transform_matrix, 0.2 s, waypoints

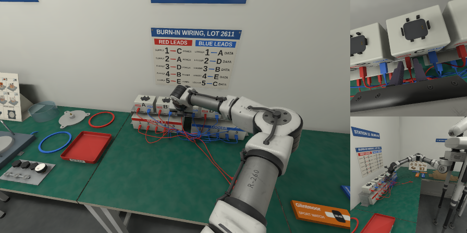R 919 56 146, 54 -1 -84, -3 -100 -1, 25. Base. Head 7 39. Camera 255 11 658, 77 10 -63, 13 -99 0
matrix: 0.839 -0.027 0.544 0.919 -0.027 -1.000 -0.008 0.056 0.544 -0.008 -0.839 0.146; gripper: 0.025
base: 0.000 0.000 0.000
head: 0.126 0.675

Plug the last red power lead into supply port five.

matrix: 0.839 -0.019 0.543 0.870 -0.018 -1.000 -0.006 0.050 0.543 -0.005 -0.839 0.166
base: 0.001 0.000 0.000
